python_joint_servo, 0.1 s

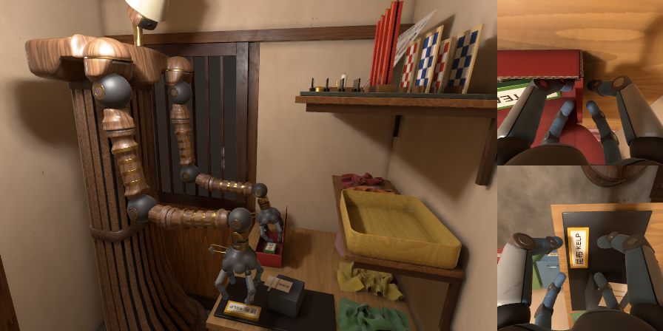R joints 6 6 -2 94 0 -99 -49, 582 -283 926, 0 1 -100, 71 70 1, 96, tips 0 -58 179, 58 0 179, 0 58 179, -58 0 179. L joints -3 0 1 89 -1 -69 -41, 632 234 859, 34 1 -94, -70 68 -24, 45, tips 0 32 179, 32 0 179, 0 -32 179, -32 0 179. Torso joints 644. Base. Camera 814 -1074 1624, -25 93 -26, 97 26 2
right.servo_j([0.110, 0.100, -0.027, 1.641, 0.008, -1.736, -0.863])
right.gripper.move(0.096)
right.move_thumb(0.000, -0.058, 0.179)
right.move_index(0.058, 0.000, 0.179)
right.move_middle(0.000, 0.058, 0.179)
right.move_ring(-0.058, 0.000, 0.179)
left.servo_j([-0.046, 0.000, 0.023, 1.554, -0.021, -1.206, -0.712])
left.gripper.move(0.045)
left.move_thumb(0.000, 0.032, 0.179)
left.move_index(0.032, 0.000, 0.179)
left.move_middle(0.000, -0.032, 0.179)
left.move_ring(-0.032, 0.000, 0.179)
torso.move(0.644)
base.move(0.000, 0.000, 0.000)

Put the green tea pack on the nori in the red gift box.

right.servo_j([0.111, 0.097, -0.027, 1.601, 0.000, -1.693, -0.865])
left.servo_j([-0.047, -0.002, 0.021, 1.553, -0.026, -1.201, -0.707])
left.gripper.move(0.046)
left.move_index(0.035, -0.001, 0.180)
left.move_middle(0.001, -0.032, 0.178)
left.move_ring(-0.033, 0.000, 0.178)
